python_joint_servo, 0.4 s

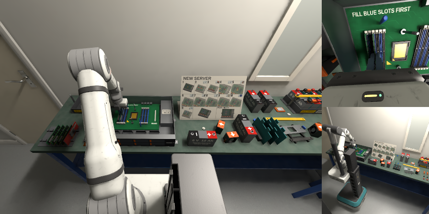R joints 76 44 98 0 38 15, 196 -543 45, 0 0 -100, -100 1 0, 3. Torso joints 555. Base. Head -90 46. Camera -78 73 738, 0 -70 -72, -100 0 0
arm.servo_j([1.325, 0.769, 1.713, -0.002, 0.659, 0.253])
arm.gripper.move(0.003)
torso.move(0.555)
base.move(0.000, 0.000, 0.000)
head.move(-1.569, 0.800)

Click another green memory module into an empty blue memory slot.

arm.servo_j([1.325, 0.793, 1.706, -0.002, 0.649, 0.253])
arm.gripper.move(0.000)
torso.move(0.554)
